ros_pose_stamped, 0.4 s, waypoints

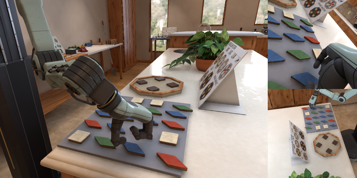R 593 -293 958, 0 0 -100, 79 61 0, 25, tips 22 26 128, 22 87 130, 8 53 90, -13 48 80. Base. Camera 692 -722 1297, -20 91 -36, 98 20 -3
pose: {position: {x: 0.5930, y: -0.2927, z: 0.9583}, orientation: {x: -0.441, y: -0.897, z: 0.002, w: 0.001}}
gripper: {position: 0.0249}
thumb: {thumb_x: 0.0221, thumb_y: 0.0257, thumb_z: 0.1284}
index: {index_x: 0.0223, index_y: 0.0867, index_z: 0.1301}
middle: {middle_x: 0.0078, middle_y: 0.0526, middle_z: 0.0896}
ring: {ring_x: -0.0134, ring_y: 0.0484, ring_z: 0.0798}
base: {forward: 0.0000, left: 0.0000, turn_left: 0.000}

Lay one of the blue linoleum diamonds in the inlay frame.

pose: {position: {x: 0.5912, y: -0.2905, z: 0.9355}, orientation: {x: -0.447, y: -0.894, z: 0.002, w: 0.001}}
thumb: {thumb_x: 0.0222, thumb_y: 0.0259, thumb_z: 0.1284}
index: {index_x: 0.0222, index_y: 0.0865, index_z: 0.1302}
middle: {middle_x: 0.0078, middle_y: 0.0526, middle_z: 0.0894}
ring: {ring_x: -0.0137, ring_y: 0.0481, ring_z: 0.0799}
base: {forward: 0.0000, left: 0.0000, turn_left: -0.001}
